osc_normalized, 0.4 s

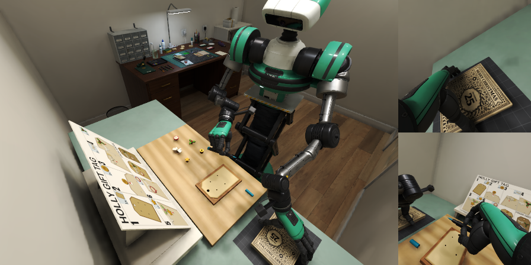R 545 51 1016, 41 43 -80, 88 4 47, 1, tips 18 35 107, 18 56 109, 7 46 63, -10 43 56, -22 41 51. L 617 349 865, 14 -2 -99, -11 -99 0, 96, tips 15 33 110, 21 -126 111, 4 -127 111, -12 -127 108, -29 -120 90. Base. Camera 953 272 1543, -56 -48 -67, -65 76 0

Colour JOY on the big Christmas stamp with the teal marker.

[0.000, 0.000, 0.000, 0.000, 0.000, 0.000, 1.00, 0.000, 0.000, 0.000, 0.000, 0.000, 0.000, 0.000, 0.000, 0.000, 0.000, 0.000, 0.000, 0.000, 0.000, 0.000, 0.001, -0.001, -0.047, 0.000, 0.000, 0.000, -1.00, 0.000, 0.000, 0.000, 0.000, 0.000, 0.000, 0.000, 0.000, 0.000, 0.000, 0.000, 0.000, 0.000, 0.000, 0.000, 0.000, 0.000, 0.000]
